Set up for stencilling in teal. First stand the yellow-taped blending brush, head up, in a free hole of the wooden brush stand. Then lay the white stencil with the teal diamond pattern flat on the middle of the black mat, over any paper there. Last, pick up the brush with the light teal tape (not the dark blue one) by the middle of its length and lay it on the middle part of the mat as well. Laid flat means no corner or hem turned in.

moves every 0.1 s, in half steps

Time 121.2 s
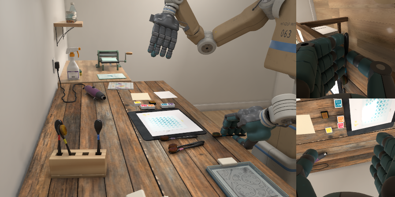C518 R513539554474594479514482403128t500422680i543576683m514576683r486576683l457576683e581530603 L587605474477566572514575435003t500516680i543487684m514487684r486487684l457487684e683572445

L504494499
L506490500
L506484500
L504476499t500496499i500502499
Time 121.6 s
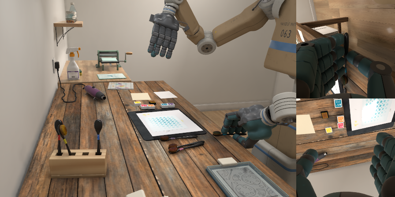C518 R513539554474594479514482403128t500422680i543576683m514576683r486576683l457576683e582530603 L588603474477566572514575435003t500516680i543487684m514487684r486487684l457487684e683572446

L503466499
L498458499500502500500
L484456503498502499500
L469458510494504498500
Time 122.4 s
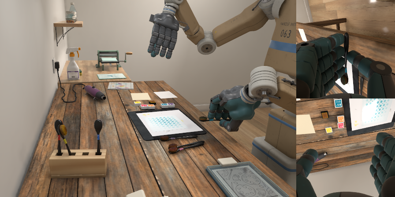C518 R513539554474594479514482403128t500422680i543576683m514576683r486576683l457576683e582530603 L572590480484572567513569429003t500516680i543487683m514487683r486487683l457487683e660570450

L415494536485508495500t500495498
L415492536485510495500t500494498i500503499
L416492534485508495500m500503499r500503499l500503499
L418492535485508495500
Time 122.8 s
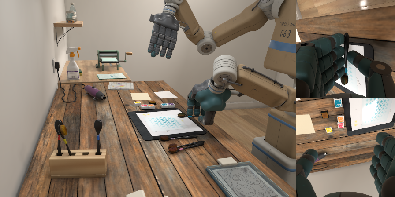C518 R513539554474594479514482403128t500422680i543576683m514576683r486576683l457576683e582530603 L553590488493580559510560420003t500516680i543487683m514487683r486487683l457487683e637562456

L415492536485508495500
L416492534484508497500
L419494533484508497500
L420496534486506497500
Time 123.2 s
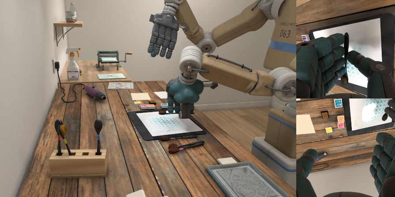C518 R513539554474594479514482403128t500422680i543576683m514576683r486576683l457576683e582530603 L537590495501586551507551414003t500516680i543487683m514487683r486487683l457487683e616548459

L434504526488504498500
L452512517492504499500
L474518508496502501500
L490520503
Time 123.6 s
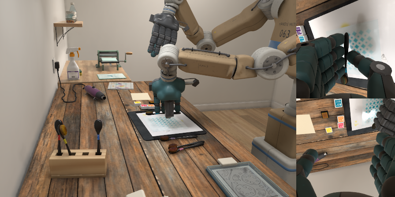C518 R513539554474594479514482403128t500422680i543576683m514576683r486576683l457576683e582530603 L523592501507590543505543410003t500516680i543487683m514487683r486487683l457487683e602532461

L501518498
L503512499
Lt500495499i500502499
Lt500496499
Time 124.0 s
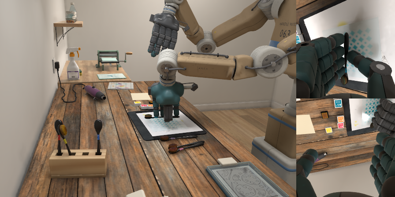C518 R513539554474594479514482403128t500422680i543576683m514576683r486576683l457576683e582530603 L522596501506590543505543410003t500516680i543487683m514487683r486487683l457487683e602531461

hold
hold
Lm500502499r500502499l500502499
L507496498
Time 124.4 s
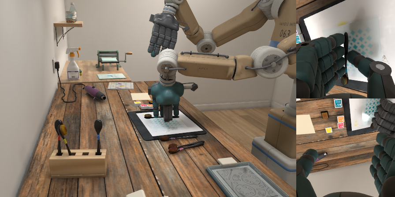C518 R513539554474594479514482403128t500422680i543576683m514576683r486576683l457576683e582530603 L522596501505590543505543410003t500516681i543487683m514487683r486487683l457487683e602532461

L509494499
hold
hold
hold
L505498498
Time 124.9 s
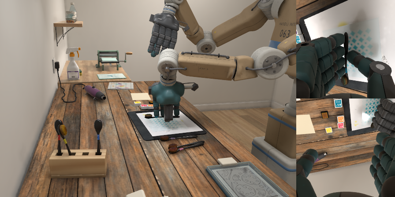C518 R513539554474594479514482403128t500422680i543576683m514576683r486576683l457576683e582530603 L523596501505590543505543410002t500516681i543488683m514488683r486488683l457488683e602532461

L507500498
L507504498500498500500
L507506498
L505506498
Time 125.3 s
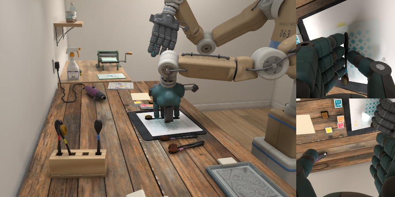C518 R513539554474594479514482403128t500422680i543576683m514576683r486576683l457576683e582530603 L523597501505590543506543410002t500516681i543488683m514488683r486488683l457488683e603533461

L505504498
L507504498t500495498m500501500r500501500l500501500
L507496498
hold
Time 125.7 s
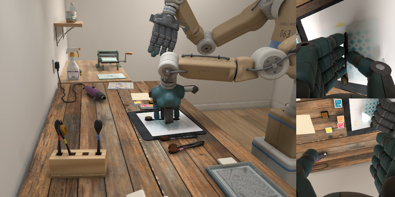C518 R513539554474594479514482403128t500422680i543576683m514576683r486576683l457576683e582530603 L523598501505590543506543410002t500515680i543487683m514487683r486487683l457487683e603533461

L504494499
hold
hold
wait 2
L506494500
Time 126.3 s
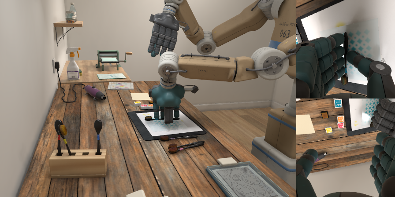C518 R513539554474594479514482403128t500422680i543576683m514576683r486576683l457576683e582530603 L523598501505590543506543410002t500515680i543487684m514487684r486487684l457487684e603533461

hold
L506494500
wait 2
Lt500497499i500501500
Lt500499500m500501500r500501500l500501500
Lt500501500i500499500m500499500r500499500l500499500
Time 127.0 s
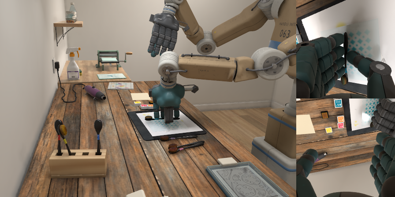C518 R513539554474594479514482403128t500422680i543576683m514576683r486576683l457576683e582530603 L523598501505590543506543410002t500515680i543487684m514487684r486487684l457487684e603533461

Lt500502500i500499500m500499500r500499500l500499500
Lt500502500i500498500m500498500r500498500l500498500
Lt500504500i500496500m500496500r500496500l500496500
Lt500509500i500492500m500492500r500492500l500492500
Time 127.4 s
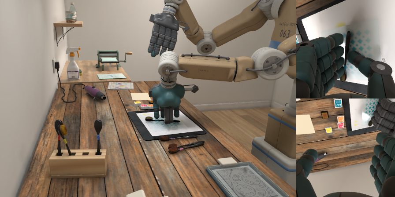C518 R513539554474594479514482403128t500422680i543576683m514576683r486576683l457576683e582530603 L523598501505590543506543410006t500517680i543485684m514485684r486485684l457485684e603533461

hold
Lt500507500
Lt500506500
Lt500506501
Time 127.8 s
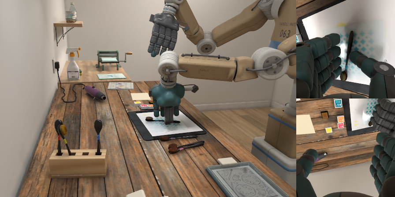C518 R513539554474594479514482403128t500422680i543576683m514576683r486576683l457576683e582530603 L523598501505590544506543410018t500522680i543478684m514478684r486478684l457478684e603533461

Lt500506501
Lt500506501
Lt500506501
L506498496t500506501
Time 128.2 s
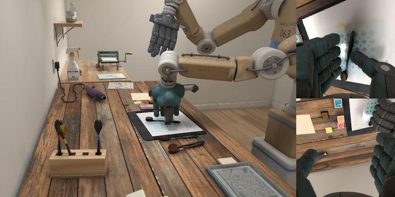C518 R513539554474594479514482403128t500422680i543576683m514576683r486576683l457576683e582530603 L523598501505590544506543410020t500524680i543478684m514478684r486478684l457478684e603533461

L506492496
L506486496
L508472496
L508458494i500496500m500496500r500496500l500496500
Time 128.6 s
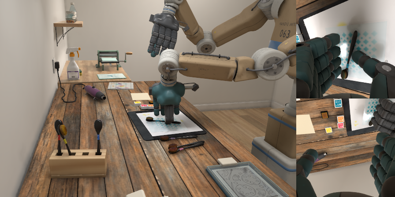C518 R513539554474594479514482403128t500422680i543576683m514576683r486576683l457576683e582530603 L523595500505590543506543410025t500528680i543478684m514478684r486478684l457478684e603534461

L512442483
L514428471
L519416458
L522410450
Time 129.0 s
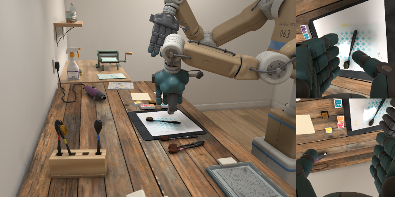C518 R513539554474594479514482403128t500422680i543576683m514576683r486576683l457576683e582530603 L525581495504590543506543410029t500529681i543474684m514474684r486474684l457474684e605536457

L522414450
L520424456
L516442467
L512462479
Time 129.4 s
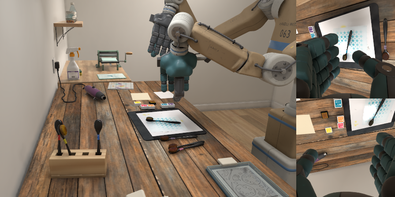C518 R513539554474594479514482403128t500422680i543576683m514576683r486576683l457576683e582530603 L529565485504590543506543410029t500529681i543474684m514474684r486474684l457474684e604535451

L508480490
hold
hold
hold
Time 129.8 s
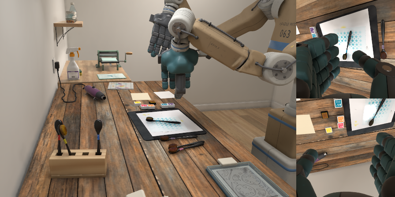C518 R513539554474594479514482403128t500422680i543576683m514576683r486576683l457576683e582530603 L529563484505590544506543410029t500529681i543474684m514474684r486474684l457474684e604535450

hold
hold
L501498498
hold
hold
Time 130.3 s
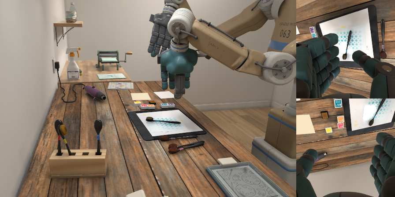C518 R513539554474594479514482403128t500422680i543576683m514576683r486576683l457576683e582530603 L529563484505590544506543410029t500529681i543474684m514474684r486474684l457474684e603534450

hold
L501508504t500505500i500495500m500495500r500495500l500495500
L495522513501498503500t500511500i500489500m500489500r500489500l500489500
L491540525501494504500t500515500i500485500m500485500r500485500l500485500
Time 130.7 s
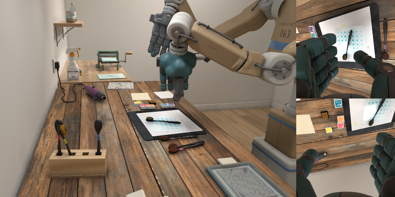C518 R513539554474594479514482403128t500422680i543576683m514576683r486576683l457576683e582530603 L528567486504590544507544410041t500534681i543468684m514468684r486468684l457468684e604535451

L487554531501492504500
L484564539502492507500
L482568538502492507500
L484562533502492507500
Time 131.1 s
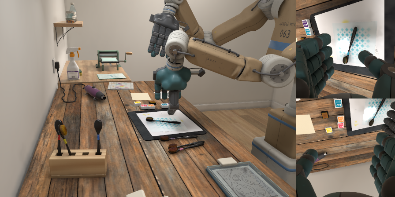C518 R513539554474594479514482403128t500422680i543576683m514576683r486576683l457576683e582530603 L523581495498589545510545411059t500544681i543459684m514459684r486459684l457459684e606538457

L490554524502494507500
L497544514501496504500
L501534504
L502520501
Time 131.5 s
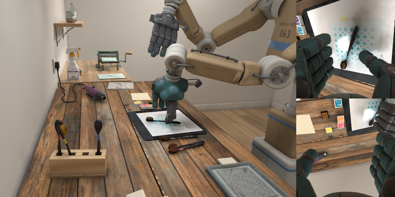C518 R513539554474594479514482403128t500422680i543576683m514576683r486576683l457576683e582530603 L522591497495589545511545411060t500544681i543458684m514458684r486458684l457458684e608540459

L503510499
hold
hold
L504496499
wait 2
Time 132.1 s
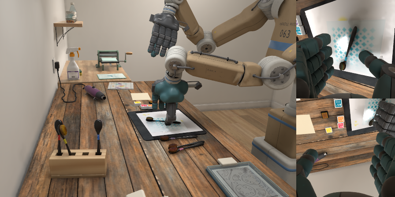C518 R513539554474594479514482403128t500422680i543576683m514576683r486576683l457576683e582530603 L522592498495589545511545411060t500544681i543458684m514458684r486458684l457458684e608540460

L504500499
L504502499499498502500
L504504499
L504504499
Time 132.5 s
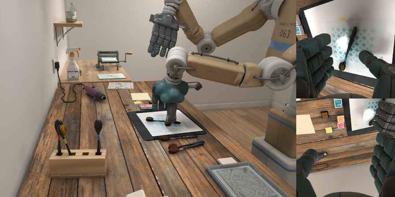C518 R513539554474594479514482403128t500422680i543576683m514576683r486576683l457576683e582530603 L522593498494589545512545411060t500544681i543458684m514458684r486458684l457458684e609541460

L503504497
L503504497
L503504499
L504506499
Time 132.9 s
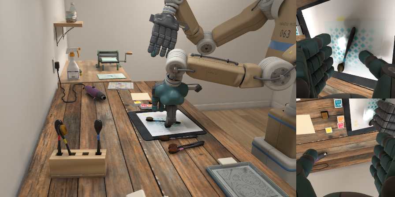C518 R513539554474594479514482403128t500422680i543576683m514576683r486576683l457576683e582530603 L522595497494589544512545411060t500544680i543458684m514458684r486458684l457458684e609541460

L504496499
hold
hold
hold
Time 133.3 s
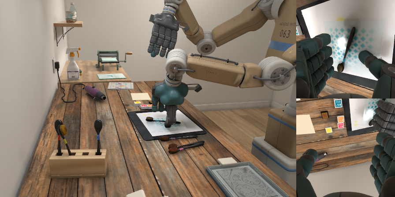C518 R513539554474594479514482403128t500422680i543576683m514576683r486576683l457576683e582530603 L522595497494589544512545411059t500544680i543458684m514458684r486458684l457458684e609541460

hold
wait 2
L503498503t500501500
L504498508
L504498514502500501500
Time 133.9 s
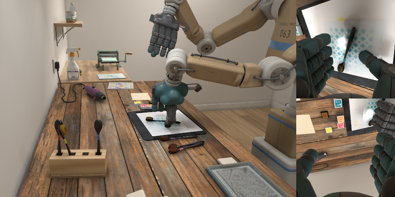C518 R513539554474594479514482403128t500422680i543576683m514576683r486576683l457576683e582530603 L522595498494589544512545411060t500544680i543458684m514458684r486458684l457458684e609541460

L503498516t500501500
L500498517
L500498517
L501498515
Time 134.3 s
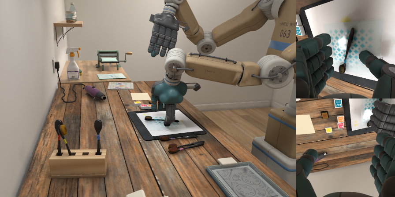C518 R513539554474594479514482403128t500422680i543576683m514576683r486576683l457576683e582530603 L521595502494589544512545411060t500545680i543458684m514458684r486458684l457458684e608540462

L502498511
L504498506
hold
hold
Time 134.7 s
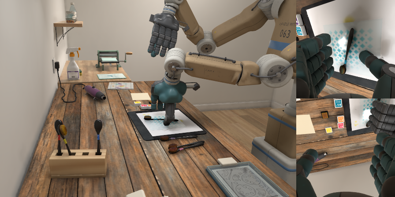C518 R513539554474594479514482403128t500422680i543576683m514576683r486576683l457576683e582530603 L521595503494589544512545411061t500545680i543458684m514458684r486458684l457458684e608539463

R503496499 L504492499
L504488499
L504474499t500499500
R504496499 L506456496
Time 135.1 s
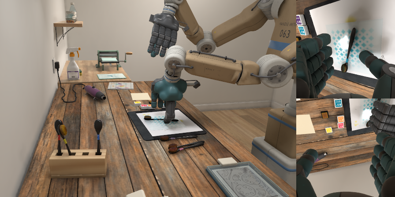C518 R513539554474594479514482403128t500422680i543576683m514576683r486576683l457576683e582530603 L521591503494589545512545412060t500545680i543458684m514458684r486458684l457458684e608539463

L512438485
L518426472
L525416458
L529410447
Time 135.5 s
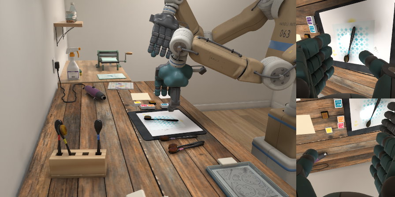C518 R513539554474594479514482403128t500422680i543576683m514576683r486576683l457576683e582530603 L524577498493589545512546412060t500544680i543458684m514458684r486458684l457458684e609541460

L531410443
L529414447
L523432457
L515454469
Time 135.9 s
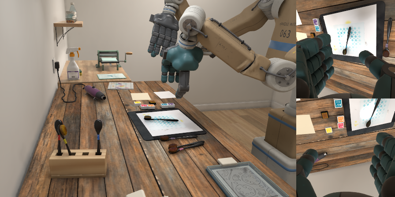C518 R513539554474594479514482403128t500422680i543576683m514576683r486576683l457576683e582530603 L530560487493589545512546412060t500544680i543458684m514458684r486458684l457458684e608540452

L508478484
hold
hold
hold
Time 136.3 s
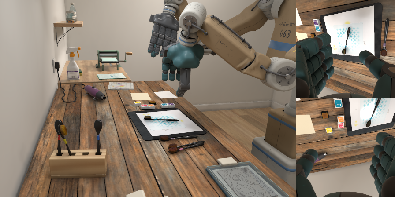C518 R513539555474594479514482403128t500422680i543576683m514576683r486576683l457576683e582530603 L530558485494589545512546412060t500544680i543458684m514458684r486458684l457458684e607539450

hold
hold
hold
hold
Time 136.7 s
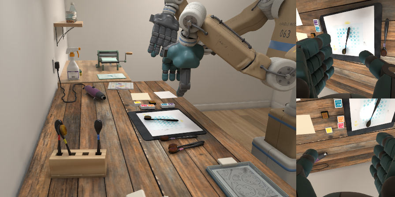C518 R513539554474594479514482403128t500422680i543576683m514576683r486576683l457576683e582530603 L530558485494589545512546412060t500544680i543458684m514458684r486458684l457458684e607539450

hold
hold
hold
hold
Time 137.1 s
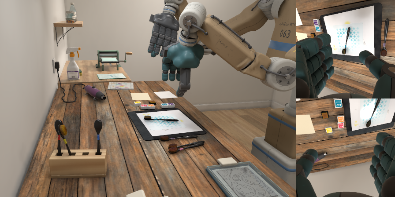C518 R513539554474594479514482403128t500422680i543576683m514576683r486576683l457576683e582530603 L530558485494589545512545412060t500544680i543458684m514458684r486458684l457458684e607539450

done
